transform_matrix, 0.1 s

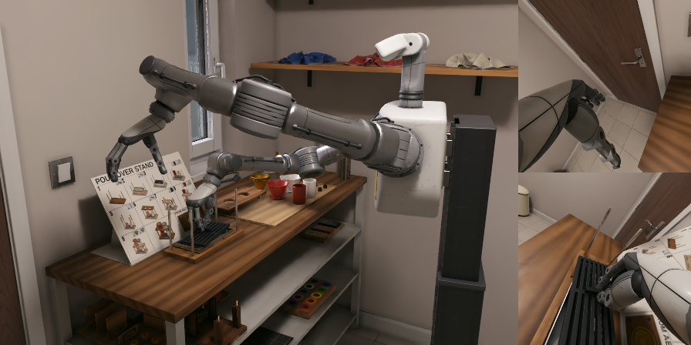R 710 4 922, -3 6 -100, 40 91 5, 0, tips 18 44 134, 28 60 135, 7 56 134, -11 46 60. L 677 410 1229, 0 0 -100, -71 -71 1, 104, tips 9 10 133, 25 -112 135, 7 -113 135, -11 -113 131. Base. Camera -7 1433 1564, 32 -91 -27, -94 -33 -1
right matrix: -0.914 0.405 -0.032 0.710 0.402 0.913 0.064 0.004 0.055 0.045 -0.997 0.922; gripper: 0.000; thumb: 0.018 0.044 0.134; index: 0.028 0.060 0.135; middle: 0.007 0.056 0.134; ring: -0.011 0.046 0.060
left matrix: 0.707 -0.708 -0.004 0.677 -0.708 -0.707 -0.004 0.410 0.000 0.005 -1.000 1.229; gripper: 0.104; thumb: 0.009 0.010 0.133; index: 0.025 -0.112 0.135; middle: 0.007 -0.113 0.135; ring: -0.011 -0.113 0.131
base: 0.000 0.000 0.000

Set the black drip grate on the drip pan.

right matrix: -0.911 0.411 -0.031 0.711 0.408 0.910 0.068 0.004 0.056 0.049 -0.997 0.913; thumb: 0.017 0.065 0.124; index: 0.022 0.045 0.129; middle: 0.006 0.052 0.131
left matrix: 0.707 -0.708 -0.003 0.676 -0.708 -0.707 -0.002 0.410 -0.001 0.004 -1.000 1.229
